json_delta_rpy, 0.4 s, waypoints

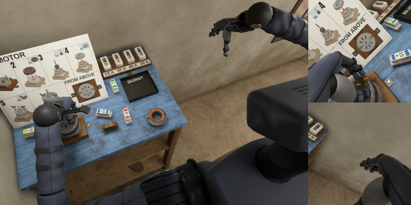R 543 -179 272, 0 0 -100, 100 0 0, 96, tips 15 -12 123, 21 106 124, 4 106 125, -13 107 122, -28 104 102. L 483 445 113, 1 0 -100, -99 12 -1, 26, tips 15 -26 125, 24 -67 125, 6 -67 125, -10 -40 66, -21 -39 60. Base. Camera 16 292 844, 50 -20 -84, -32 -95 3

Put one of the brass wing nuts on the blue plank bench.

{"right": {"position": {"x": -0.1, "y": -0.2, "z": 0.0}}, "left": {"position": {"x": 0.1, "y": 0.1, "z": -4.5}, "rotation": {"roll": 0.1, "pitch": 0.0, "yaw": 0.0}, "grip": 0.19, "thumb": {"thumb_x": 0.1, "thumb_y": -7.0, "thumb_z": -1.0}, "index": {"index_x": 0.0, "index_y": 5.0, "index_z": 0.0}, "middle": {"middle_x": 0.0, "middle_y": 4.0, "middle_z": 0.0}, "ring": {"ring_x": 0.0, "ring_y": -0.2, "ring_z": -0.1}, "little": {"little_x": 0.6, "little_y": -0.1, "little_z": -0.7}}}
